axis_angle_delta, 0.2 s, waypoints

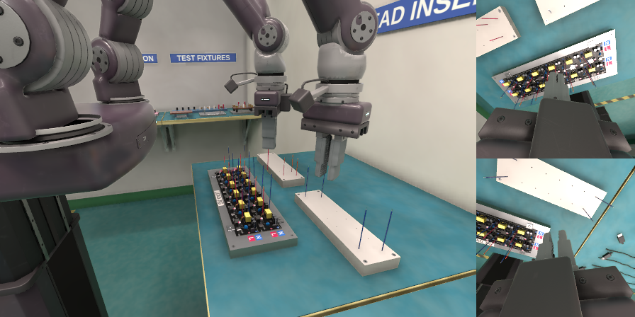R 467 -183 158, -1 1 -100, 54 -84 -1, 12. L 412 -28 171, 1 1 -100, -53 -85 -2, 0. Base. Camera 228 -516 326, 20 92 -35, 97 -22 -2

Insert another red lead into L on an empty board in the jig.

right position: 2.4 -2.9 -1.5; rotation: -0.69 -0.73 0.03 0.5
left position: -3.0 -4.6 0.7; rotation: -0.77 0.64 0.01 0.5; gripper: 0.0
